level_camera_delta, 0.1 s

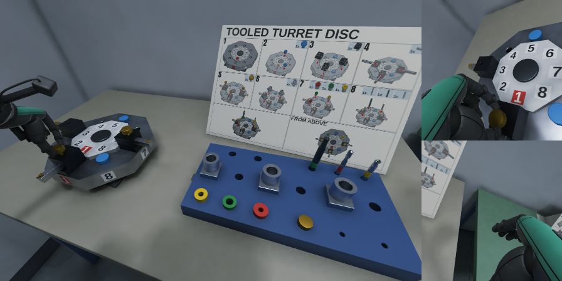R 472 78 85, -1 100 0, 67 0 74, 96, tips 15 -12 123, 21 106 124, 4 106 125, -13 107 122, -28 104 102. L -403 281 330, 0 100 0, 45 0 -89, 10, tips 9 -28 124, 23 -63 126, 7 -45 69, -10 -42 63, -22 -41 56. Base. Head 17 32. Camera 384, -3 65 76, 100 5 0

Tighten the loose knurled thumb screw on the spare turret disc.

R500500500 L500500500500500500490t500485497i501514496m500500499r500500500l501500499 B500500500
